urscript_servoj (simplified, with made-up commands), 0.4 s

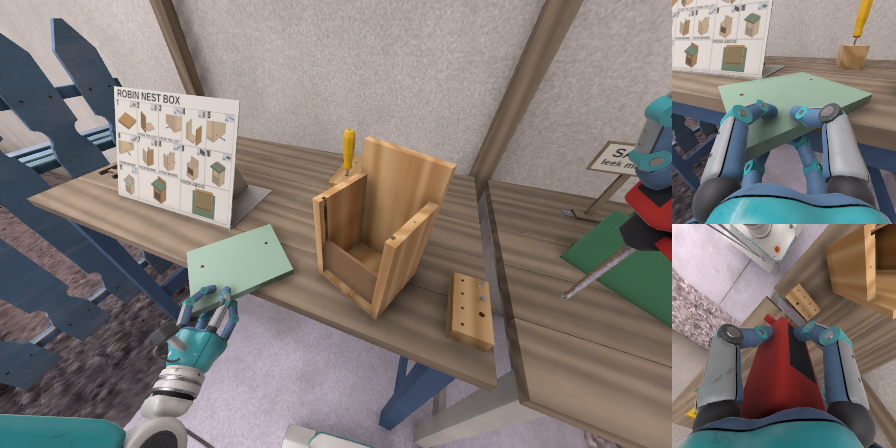R joints 77 61 -69 131 -87 87 -84, 328 -189 1171, -1 2 -100, 99 -17 -1, 34, tips 0 -25 122, 22 0 122, 0 23 122, -25 0 122. L joints 7 31 -82 73 -79 -86 -89, 335 281 855, 99 17 0, 12 -70 70, 17, tips 0 18 121, 19 0 122, 0 -13 122, -13 0 122. Torso joints 643. Base. Head 12 42. Camera 158 18 1244, 73 16 -67, 21 -98 0
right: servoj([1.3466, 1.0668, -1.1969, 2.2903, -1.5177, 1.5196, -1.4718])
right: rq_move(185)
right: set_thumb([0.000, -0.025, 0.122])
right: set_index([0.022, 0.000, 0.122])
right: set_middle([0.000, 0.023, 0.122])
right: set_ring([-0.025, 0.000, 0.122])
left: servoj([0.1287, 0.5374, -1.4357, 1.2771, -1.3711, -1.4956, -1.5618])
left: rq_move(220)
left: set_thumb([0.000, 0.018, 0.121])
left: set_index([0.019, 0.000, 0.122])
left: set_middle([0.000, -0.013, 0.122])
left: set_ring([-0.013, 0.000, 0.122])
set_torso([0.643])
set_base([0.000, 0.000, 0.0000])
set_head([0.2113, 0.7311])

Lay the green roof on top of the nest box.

right: servoj([1.3481, 1.0678, -1.1953, 2.2916, -1.5154, 1.5206, -1.4709])
right: rq_move(216)
right: set_thumb([0.000, 0.014, 0.092])
right: set_index([-0.025, 0.000, 0.070])
right: set_middle([0.003, -0.024, 0.073])
right: set_ring([0.024, 0.000, 0.074])
left: servoj([0.1265, 0.5547, -1.4337, 1.3172, -1.3744, -1.5027, -1.5856])
left: rq_move(251)
left: set_thumb([0.000, -0.017, 0.090])
left: set_index([-0.027, 0.000, 0.068])
left: set_middle([0.000, 0.032, 0.065])
left: set_ring([0.030, 0.000, 0.066])
